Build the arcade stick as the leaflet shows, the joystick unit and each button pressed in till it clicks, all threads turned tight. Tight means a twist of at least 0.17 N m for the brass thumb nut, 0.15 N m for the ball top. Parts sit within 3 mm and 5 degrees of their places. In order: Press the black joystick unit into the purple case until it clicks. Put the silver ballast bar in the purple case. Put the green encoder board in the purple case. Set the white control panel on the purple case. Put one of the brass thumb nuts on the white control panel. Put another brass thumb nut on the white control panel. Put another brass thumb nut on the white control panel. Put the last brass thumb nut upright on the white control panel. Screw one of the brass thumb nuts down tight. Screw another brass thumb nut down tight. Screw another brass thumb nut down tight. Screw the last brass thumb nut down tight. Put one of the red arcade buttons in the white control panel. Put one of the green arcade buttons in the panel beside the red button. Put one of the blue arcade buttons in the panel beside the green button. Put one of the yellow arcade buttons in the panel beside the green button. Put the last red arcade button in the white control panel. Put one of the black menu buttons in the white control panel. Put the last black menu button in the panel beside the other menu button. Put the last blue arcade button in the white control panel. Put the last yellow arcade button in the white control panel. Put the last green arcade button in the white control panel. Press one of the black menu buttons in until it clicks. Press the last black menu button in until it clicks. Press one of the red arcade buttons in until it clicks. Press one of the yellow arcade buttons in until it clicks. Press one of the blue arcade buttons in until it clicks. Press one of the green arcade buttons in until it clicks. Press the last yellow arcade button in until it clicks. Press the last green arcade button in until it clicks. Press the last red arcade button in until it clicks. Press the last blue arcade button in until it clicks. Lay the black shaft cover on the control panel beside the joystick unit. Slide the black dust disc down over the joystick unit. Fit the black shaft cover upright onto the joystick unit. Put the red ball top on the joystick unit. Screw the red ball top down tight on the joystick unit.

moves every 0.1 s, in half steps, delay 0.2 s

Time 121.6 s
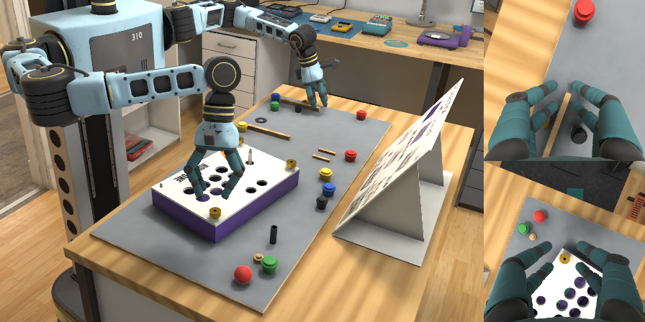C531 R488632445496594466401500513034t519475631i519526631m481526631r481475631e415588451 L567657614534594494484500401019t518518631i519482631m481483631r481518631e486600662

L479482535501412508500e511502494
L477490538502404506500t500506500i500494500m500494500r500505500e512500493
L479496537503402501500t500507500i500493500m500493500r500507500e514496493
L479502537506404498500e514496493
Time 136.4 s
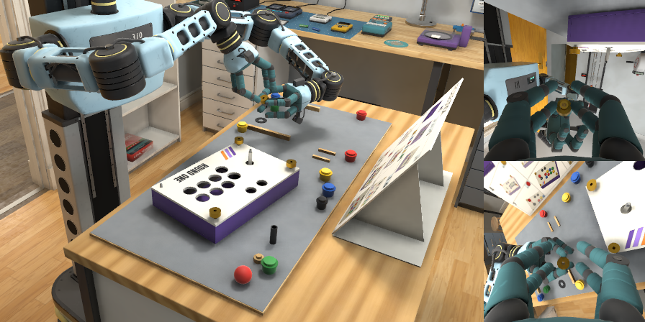C531 R515618536557582498425550456034t519475631i519526631m481526631r481475631e439584476 L518632544415507448553503415018t518517631i519483631m481482631r481517631e517603628

R509522507 Lr500490497
R506520506 Lm500510497
R504514505
R501510504
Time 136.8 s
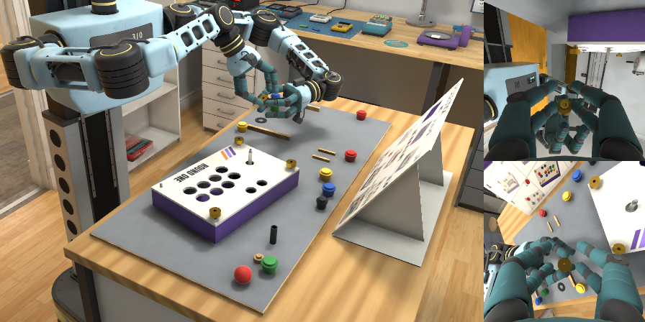C531 R517622538557582496425549455034t519475631i519526631m481526631r481475631e441586479 L518632544415507448553503415018t518517631i519483631m481483631r481518632e517603628

R501506502
hold
Lr500489496
hold
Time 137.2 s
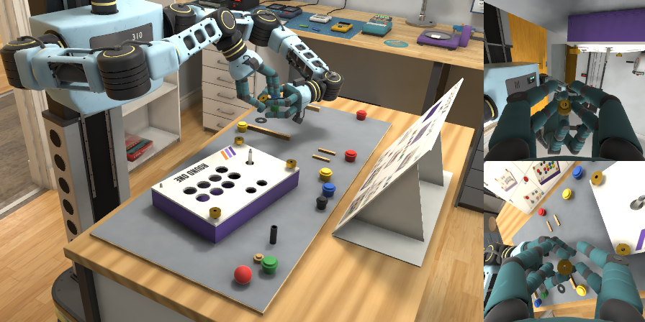C531 R518624539557582496425549455034t519475631i519526631m481526631r481475631e441586479 L518632544415507448553503415018t518517631i519483631m481483631r481518632e517603628

Rt500506500i500495500m500495500r500504500
hold
Ri500495500m500495500r500504500
Rt500504500i500495500m500495500r500504500 Lr500489496
